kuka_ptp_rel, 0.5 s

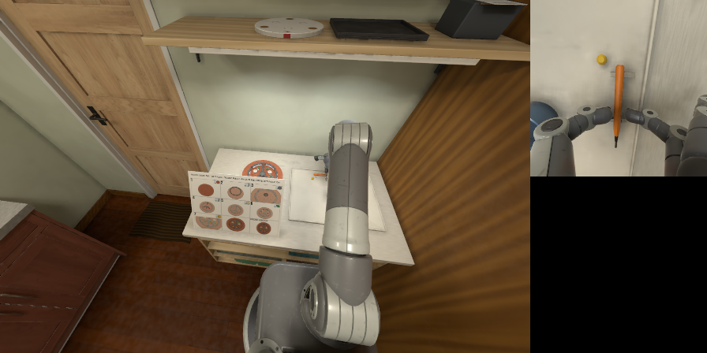R joints 2 59 -15 73 4 55 -36, 731 -135 887, 5 0 -100, 100 -3 5, 18, tips 0 -22 158, 30 125 157, 0 20 160, -30 125 157. Torso joints 838. Base. Camera 16 164 1702, 63 6 -77, 10 -100 0

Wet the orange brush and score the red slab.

PTP_REL {A1 0.11, A2 0.77, A3 0.19, A4 -0.28, A5 0.24, A6 -0.61, A7 0.19}
GRIP(11.0)
SET_thumb({thumb_x 0.0, thumb_y 3.7, thumb_z 0.8})
SET_middle({middle_x 0.0, middle_y -4.8, middle_z -0.2})
